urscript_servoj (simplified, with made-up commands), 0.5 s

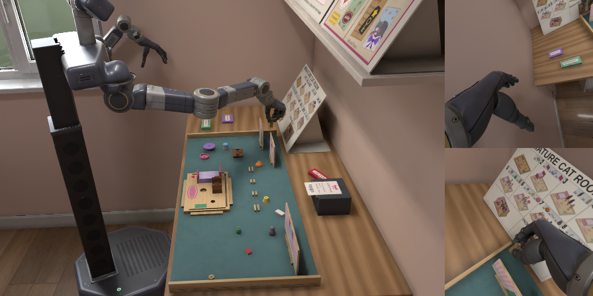R joints 20 81 -87 37 87 -46 13, 741 -153 904, -2 20 -98, 99 11 0, 8, tips 15 35 124, 24 58 126, 6 58 125, -10 42 58, -22 40 53. L joints 91 76 -48 119 83 -99 19, 367 368 1090, 0 0 -100, -100 0 0, 96, tips 15 12 123, 21 -106 124, 4 -106 125, -13 -107 122, -28 -104 102. Torso joints 561. Base. Camera -133 -1566 1697, 35 80 -49, 90 -42 -4
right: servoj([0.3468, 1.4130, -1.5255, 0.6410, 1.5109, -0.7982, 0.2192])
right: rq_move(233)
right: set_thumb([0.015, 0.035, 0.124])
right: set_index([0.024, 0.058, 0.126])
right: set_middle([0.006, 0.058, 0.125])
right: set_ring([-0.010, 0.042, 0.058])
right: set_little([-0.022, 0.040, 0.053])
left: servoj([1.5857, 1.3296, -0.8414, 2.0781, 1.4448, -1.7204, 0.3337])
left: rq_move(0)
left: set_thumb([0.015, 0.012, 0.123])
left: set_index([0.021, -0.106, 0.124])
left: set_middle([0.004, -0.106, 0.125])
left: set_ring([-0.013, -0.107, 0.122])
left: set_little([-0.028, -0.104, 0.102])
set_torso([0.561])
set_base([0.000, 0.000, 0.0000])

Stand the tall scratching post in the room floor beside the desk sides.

right: servoj([0.6632, 1.4874, -1.4734, 1.0167, 1.6172, -0.9470, -0.0460])
right: rq_move(255)
right: set_thumb([0.017, 0.044, 0.122])
right: set_index([0.023, 0.052, 0.124])
right: set_middle([0.006, 0.056, 0.124])
right: set_ring([-0.011, 0.043, 0.057])
right: set_little([-0.021, 0.041, 0.052])
